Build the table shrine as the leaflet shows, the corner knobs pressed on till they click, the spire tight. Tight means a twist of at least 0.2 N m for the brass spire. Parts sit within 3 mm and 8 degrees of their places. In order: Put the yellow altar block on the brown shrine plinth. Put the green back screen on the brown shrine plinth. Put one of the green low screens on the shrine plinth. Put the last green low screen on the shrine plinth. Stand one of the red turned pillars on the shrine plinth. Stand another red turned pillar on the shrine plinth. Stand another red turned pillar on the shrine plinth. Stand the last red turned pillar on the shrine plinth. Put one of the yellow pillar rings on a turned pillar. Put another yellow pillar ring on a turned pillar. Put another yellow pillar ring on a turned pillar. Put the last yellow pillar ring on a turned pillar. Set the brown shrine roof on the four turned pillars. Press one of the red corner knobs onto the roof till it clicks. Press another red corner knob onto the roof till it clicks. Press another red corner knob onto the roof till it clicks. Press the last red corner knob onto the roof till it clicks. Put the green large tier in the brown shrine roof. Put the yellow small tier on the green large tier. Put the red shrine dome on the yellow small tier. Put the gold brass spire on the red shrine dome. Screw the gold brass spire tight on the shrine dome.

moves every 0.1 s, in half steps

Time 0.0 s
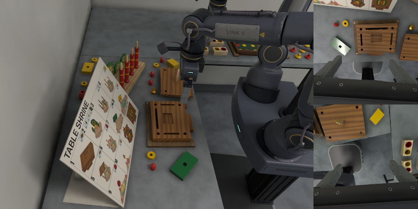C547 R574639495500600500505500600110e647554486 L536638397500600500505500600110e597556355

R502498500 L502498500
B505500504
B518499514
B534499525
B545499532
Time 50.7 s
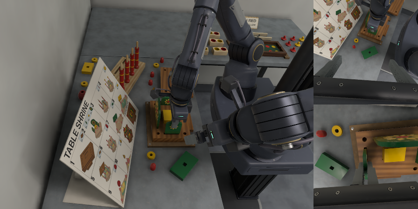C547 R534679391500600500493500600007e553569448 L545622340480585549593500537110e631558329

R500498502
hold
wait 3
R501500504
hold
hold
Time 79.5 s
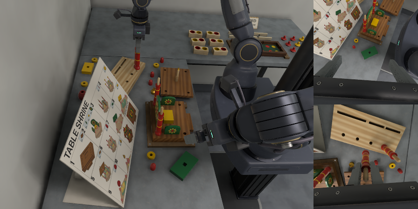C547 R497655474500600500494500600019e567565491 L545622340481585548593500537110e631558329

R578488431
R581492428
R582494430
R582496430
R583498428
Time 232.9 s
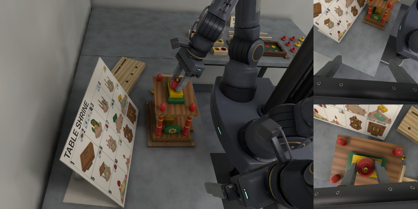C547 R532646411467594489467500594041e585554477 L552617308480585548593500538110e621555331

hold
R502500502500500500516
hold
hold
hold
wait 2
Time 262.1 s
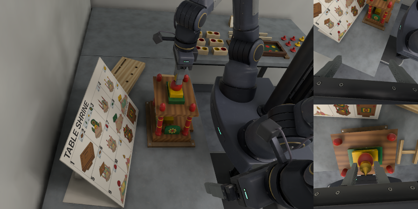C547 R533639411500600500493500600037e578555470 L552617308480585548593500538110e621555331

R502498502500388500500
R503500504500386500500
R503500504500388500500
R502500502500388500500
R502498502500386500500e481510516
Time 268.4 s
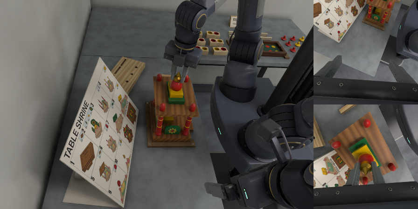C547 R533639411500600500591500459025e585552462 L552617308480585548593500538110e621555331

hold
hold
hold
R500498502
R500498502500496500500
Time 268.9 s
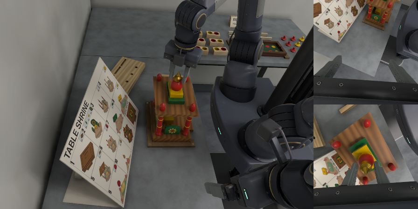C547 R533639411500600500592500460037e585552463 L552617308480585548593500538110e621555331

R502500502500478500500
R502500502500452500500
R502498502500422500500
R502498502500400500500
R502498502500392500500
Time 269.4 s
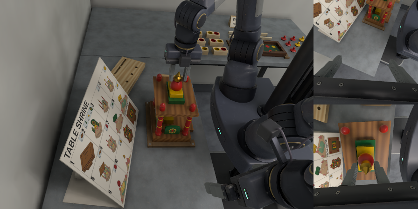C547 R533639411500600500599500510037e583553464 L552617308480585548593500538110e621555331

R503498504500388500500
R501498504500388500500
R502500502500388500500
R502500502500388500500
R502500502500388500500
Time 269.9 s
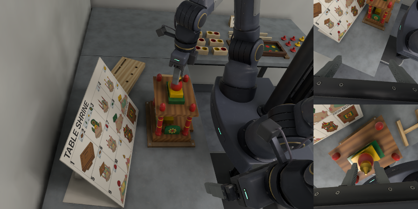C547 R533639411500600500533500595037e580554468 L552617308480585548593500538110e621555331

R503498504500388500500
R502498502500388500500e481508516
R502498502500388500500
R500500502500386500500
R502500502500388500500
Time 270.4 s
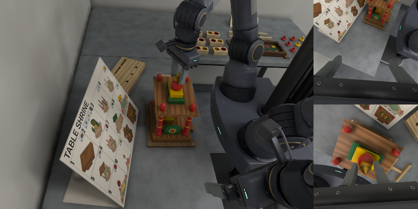C547 R533639411500600500437500577037e576556472 L552617308480585548593500538110e621555331

R502498502500388500500
R502498502500386500500
R502498502500386500500
R502498502500386500500
R501498504500390500500
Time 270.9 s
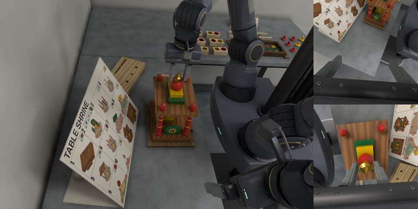C547 R533639411500600500401500486037e573557475 L552617308480585548593500538110e621555331

R503500504500386500500
R502500502500386500500
R502498502500388500500
R502498502500386500500
R502498502500388500500
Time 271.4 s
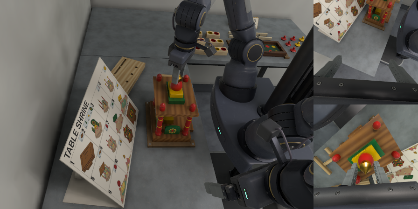C547 R533639411500600500452500412037e569560478 L552617308480585548593500538110e621555331

R502500502500386500500
R502498502498388500500
R502498502498392500500
R502498502500410500500
R502500502500434500500
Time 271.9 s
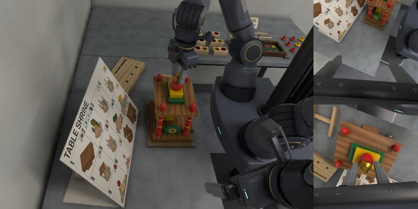C547 R533639411500600500550500413037e564564481 L552617308480585548593500538110e621555331

R502500502500466500500
hold
hold
R502498502500500500463
hold
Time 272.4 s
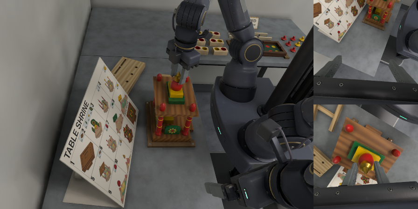C547 R533639411500600500559500419036e563564482 L552617308480585548593500538110e621555331

hold
hold
hold
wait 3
R500500502500530500500
R500500502500560500500
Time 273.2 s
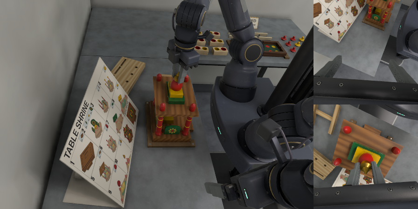C547 R533639411500600500546500411025e563564481 L552617308480585548593500538110e621555331

R502500502500586500500
R502500502500602502500
R502500502500610502500
R502500502500614500500
R502500502500616500500
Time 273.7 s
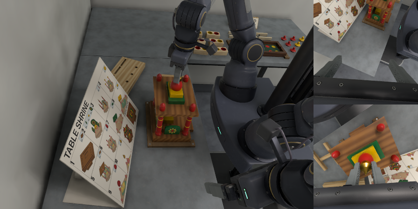C547 R533639411500600500454500411025e568560478 L552617308480585548593500538110e621555331

R500500502500614500500
R502500502500614500500
R502500502500616502500
R502500502500612500500
R500500502500614500500
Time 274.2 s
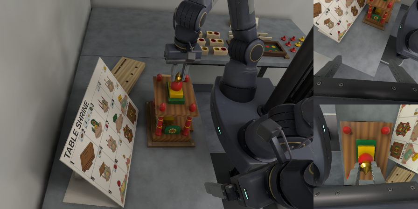C547 R533639411500600500400500494025e573557474 L552617308480585548593500538110e621555331

R502500502500614500500
R502500502500614500500
R502500502500612500500
R502500502500612500500
R502500502500614500500
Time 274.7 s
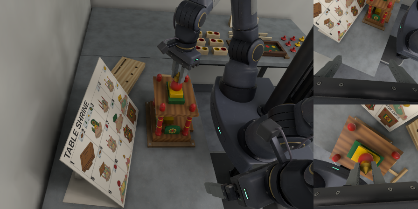C547 R533639411500600500435500576025e576555471 L552617308480585548593500538110e621555331

R502500502500616500500
R502500502500614500500
R502500502500614500500
R502500502500616500500
R502500502500614500500
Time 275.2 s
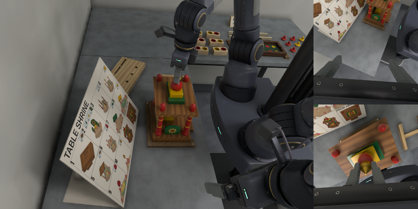C547 R533639411500600500533500594025e580554468 L552617308480585548593500538110e621555331

R502500502500614500500
R502500502500610500500
R502500502500598500500
R501500504500576500500
R501500504500554500500
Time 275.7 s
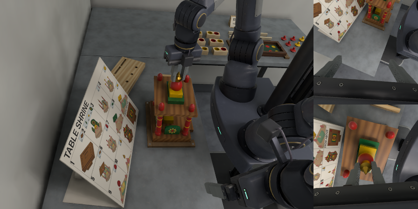C547 R533639411500600500596500528025e583553465 L552617308480585548593500538110e621555331

R503500504500536500500
R502500502500524500500
R502500502500516500500
R502500502500512500500
R502500502500510500500
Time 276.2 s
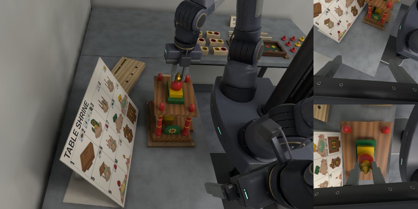C547 R533639411500600500599500511025e583553464 L552617308480585548593500538110e621555331

hold
hold
R503500504500510500500
R503500504500520500500
R502500502500520500500
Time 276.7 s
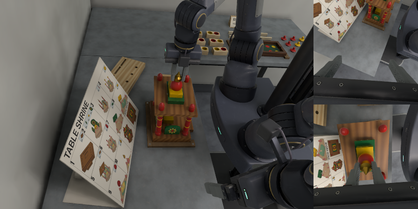C547 R533639411500600500600500502025e583553464 L552617308480585548593500538110e621555331

R502500502500516500500
R502500502500512500500
R502500502500508500500
hold
hold
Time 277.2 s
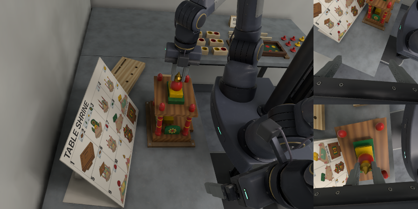C547 R533639411500600500600500494025e584552464 L552617308480585548593500538110e621555331

R501500504500510500500
R501500504500520500500
R502500502500520500500
R502498502500516502500
R502498502500512502500
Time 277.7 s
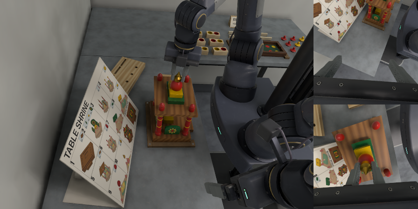C547 R533639411500600500598500481025e584552463 L552617308480585548593500538110e621555331

R502500502498508500500
hold
R502500502500504500500
hold
R502500502500502500500
hold
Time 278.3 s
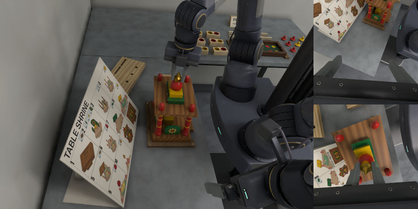C547 R533639411500600500598500478024e584552463 L552617308480585548593500538110e621555331

R502498502500498500500
R502498502500494500500
R502498502500492500500
R502498502498492500515
hold
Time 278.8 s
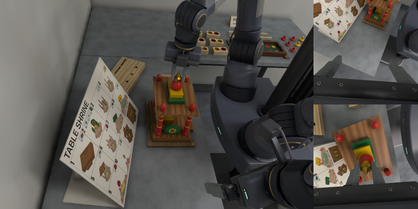C547 R533639411500600500599500483025e584552463 L552617308480585548593500538110e621555331

R500498502500498500500
hold
R503498504
R503484504
R502466502
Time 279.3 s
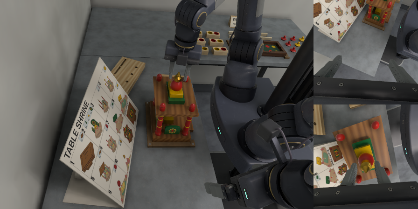C547 R533638411500600500599500484039e584552464 L552617308480585548593500538110e621555331

R502444502
R507428503500500500530
R525420503
R548428504
R564448505
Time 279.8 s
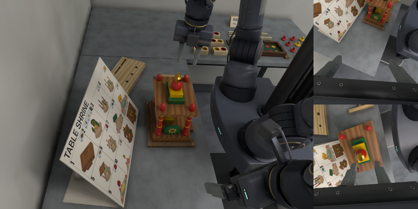C547 R537621411500600500599500484039e590551469 L552617308480585548593500538110e621555331

R573466507
R558482506
R542488506
R521494502
R509498502
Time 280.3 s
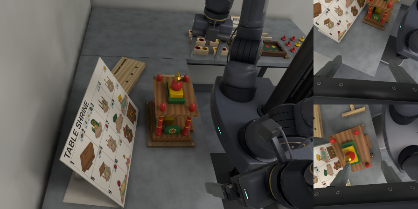C547 R550615412500600500599500484069e596551476 L552617308480585548593500538110e621555331

hold
hold
hold
hold
hold
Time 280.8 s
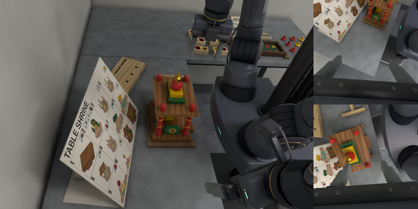C547 R550615412500600500599500484069e596551476 L552617308480585548593500538110e621555331

hold
hold
hold
hold
hold
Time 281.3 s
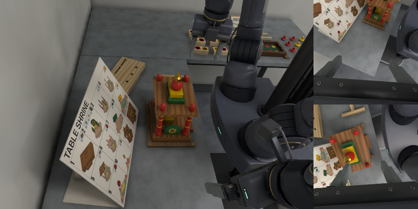C547 R550615412500600500599500484069e596551476 L552617308480585548593500538110e621555331

done
